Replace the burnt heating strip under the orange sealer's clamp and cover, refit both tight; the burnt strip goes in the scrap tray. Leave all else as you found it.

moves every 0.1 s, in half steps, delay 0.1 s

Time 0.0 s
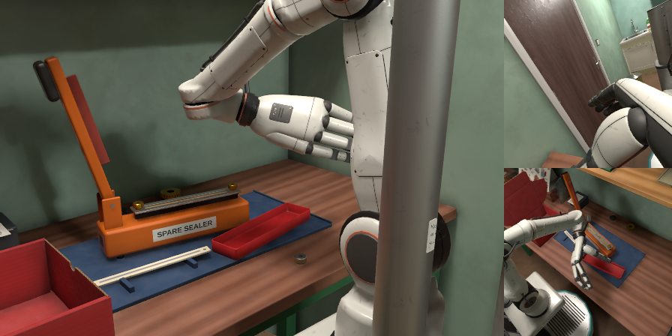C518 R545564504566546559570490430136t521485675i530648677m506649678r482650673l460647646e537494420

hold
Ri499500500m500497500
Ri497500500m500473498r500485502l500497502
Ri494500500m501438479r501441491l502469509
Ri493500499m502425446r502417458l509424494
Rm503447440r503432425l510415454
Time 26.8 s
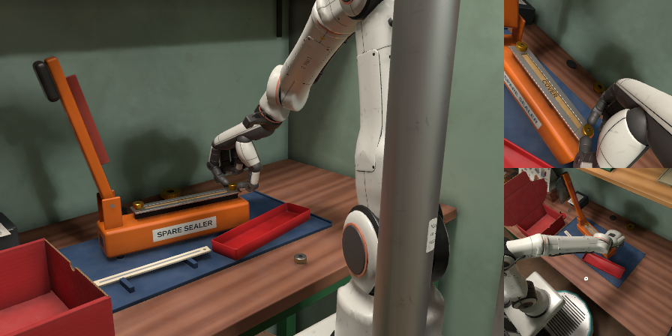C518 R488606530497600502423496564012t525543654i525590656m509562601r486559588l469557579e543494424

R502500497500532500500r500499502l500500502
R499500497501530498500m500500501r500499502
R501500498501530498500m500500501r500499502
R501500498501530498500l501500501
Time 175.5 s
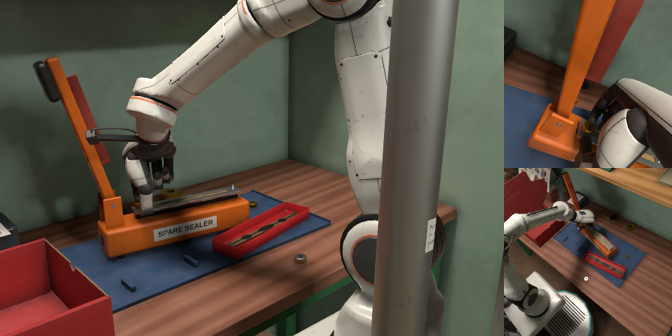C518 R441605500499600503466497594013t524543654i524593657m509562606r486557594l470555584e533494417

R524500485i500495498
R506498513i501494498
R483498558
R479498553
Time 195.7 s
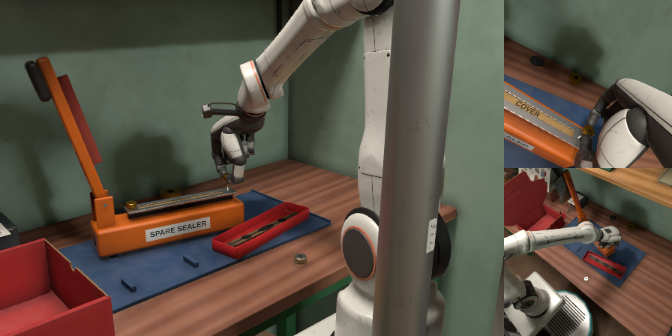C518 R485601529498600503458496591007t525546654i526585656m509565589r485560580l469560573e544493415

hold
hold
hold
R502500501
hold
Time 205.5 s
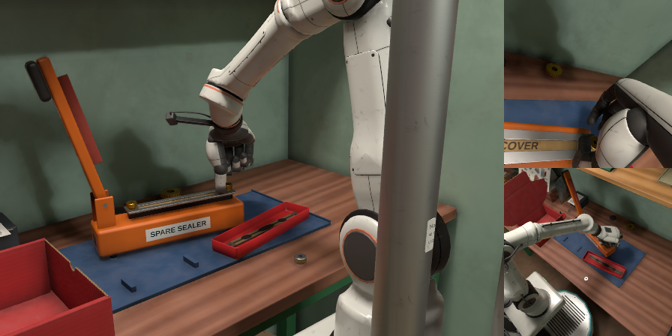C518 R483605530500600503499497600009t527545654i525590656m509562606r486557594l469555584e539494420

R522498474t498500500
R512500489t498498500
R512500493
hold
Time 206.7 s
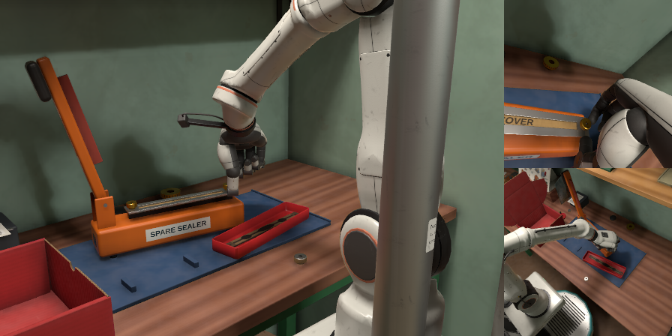C518 R489605526500600503499497600012t524543654i524592657m509561605r486557594l469555584e543493415

R509500511
R504498560500498500500i501494498
R496498557i500498499
R491500511i499502501
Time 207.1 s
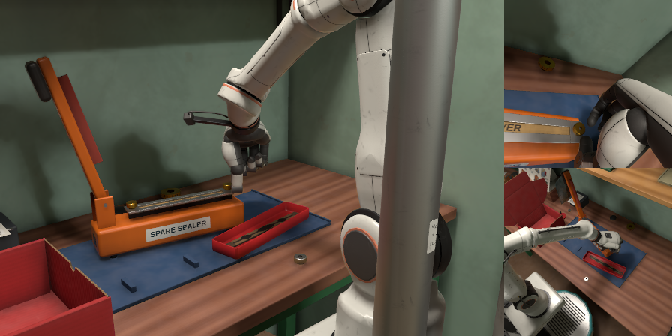C518 R490605532500600503498497600010t524543654i525587655m509561605r486557594l469555584e542493418

R482496483i499504501
R473498482t502500501
R468498493t504501501
R466500504
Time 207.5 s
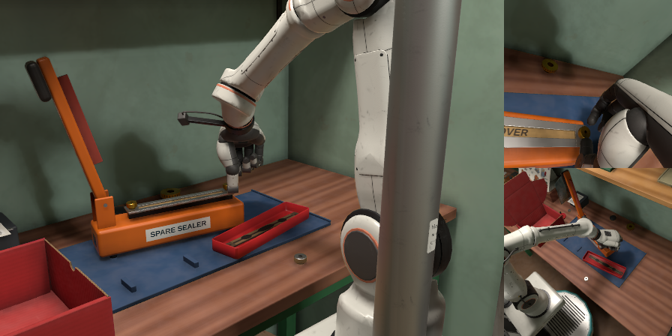C518 R485605530500600503498497600014t522540655i525590656m509561606r486557594l469555584e540493419

R471498515
R481500518t502504499
R501500498t501505498
R524500468
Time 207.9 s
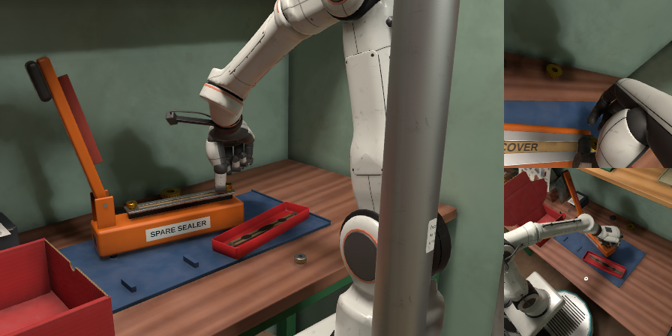C518 R481605533500600503498497600013t526542655i525591656m509562606r486557594l469555584e538494422

R530498462t499502499
R521498476t498500500
R512500489t498499500
R511500495t498498501
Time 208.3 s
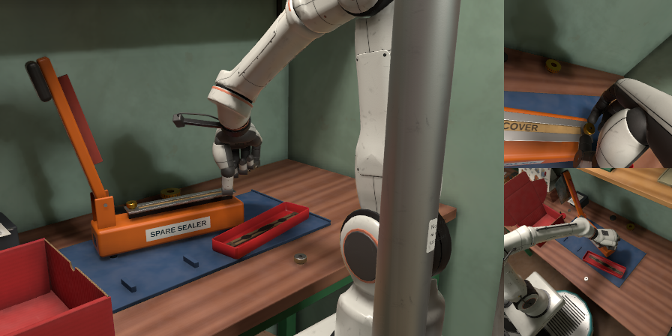C518 R485605527500600504498496600011t526545654i524593657m509562606r486557594l469555584e541493417

R509500494i500497500
hold
R502500497
Ri501496499
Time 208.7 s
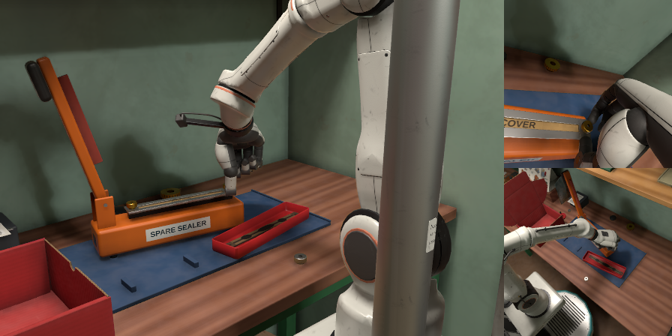C518 R487605527500600503498497600013t524543655i524592657m509562606r486557594l469555584e542493416

Ri501496499
R507500493i501495499
R515502488i500495498
R517502482
R514500478
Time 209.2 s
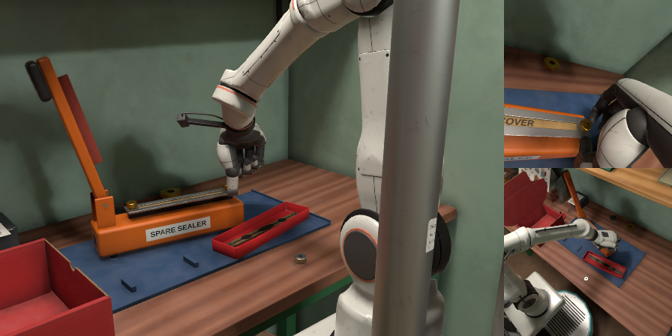C518 R488605526500600503498497600013t524543655i524592657m509562606r486557594l469555584e543493415

R509498511i501494498
R504498560
R496500557i500499499
R491500511i499502501
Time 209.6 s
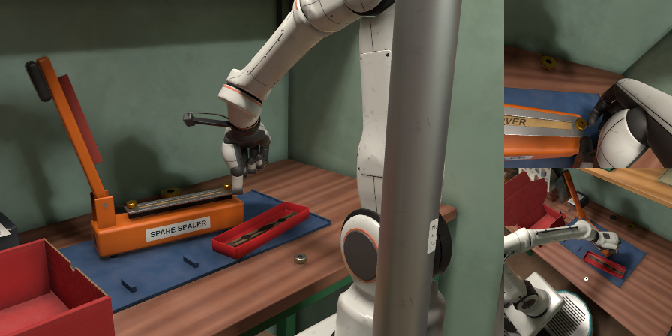C518 R490605530500600503498497600010t524543655i525587656m509561605r486557594l469555584e542493418

R482496483i499503501
R473498482t503501500
R468498493
R468498505t504502499
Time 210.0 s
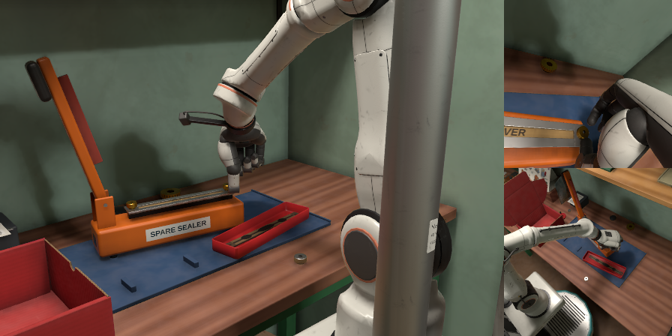C518 R486605530500600503498497600014t522541655i525590656m509562606r486557594l469555584e540493419

R474498514t503503499
R480498520t502505498
R500498500
R524500468t500505498
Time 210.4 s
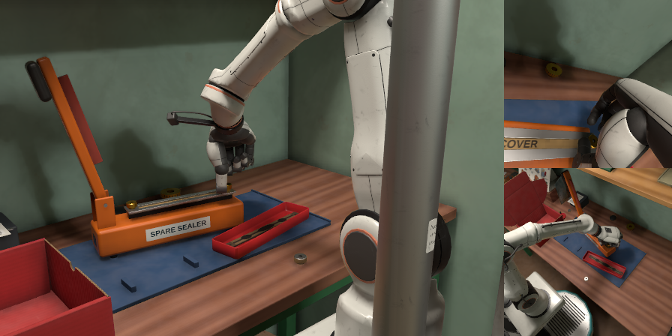C518 R481605533500600503498497600013t527541655i525590656m509562606r486557594l469555584e538494422

R529498459t498503499
R521498476
R512500489t498499501
R510500492t499498501
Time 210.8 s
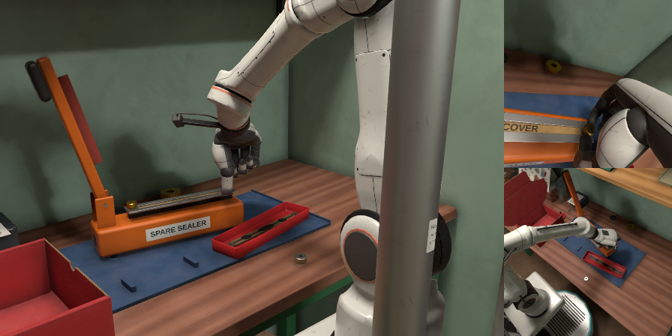C518 R485605528500600504498496600010t526545653i524592657m509562606r486557594l469555584e541493417

R509500494t499498501
Ri501497499
Ri501496499
hold
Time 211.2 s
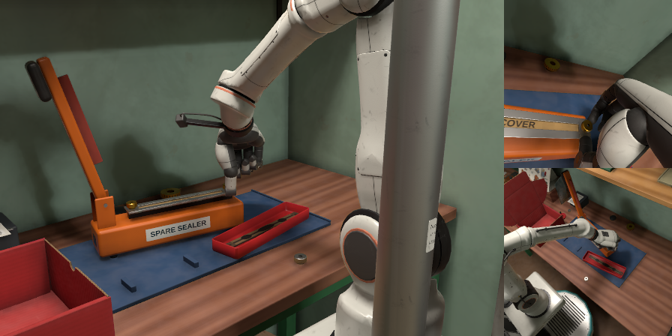C518 R487605527500600503498497600012t524543655i524593657m509562606r486557594l469555584e542493416

Ri500495499
R504500493i500495498
R512500489500498500500
R515500484i501495498
R515500481i501494498
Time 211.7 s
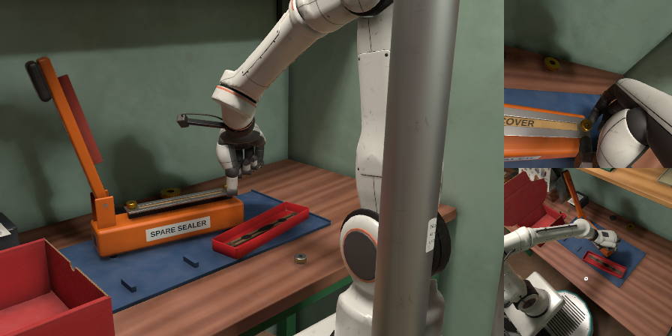C518 R488605527500600503498497600012t524543655i524592657m509561605r486557594l469555584e542493416

R511498512
R506498559
R499498557i500499500
R490498512i500503501
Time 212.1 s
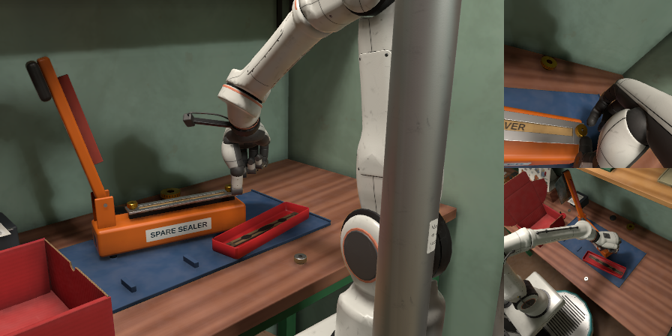C518 R490605533500600503497497600012t524541655i525587655m509561605r486557594l469555584e541494420

R479498484i499503501
R473498482t503502500
R468498493t504502499
R467498502
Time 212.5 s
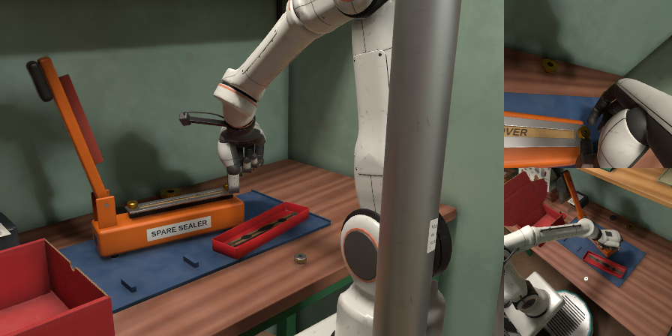C518 R487605531500600503497497600013t522541655i525590656m509561606r486557594l469555584e540493419

R471498512t504503499
R478498519t503504499
R498498499t502504499
R525500466
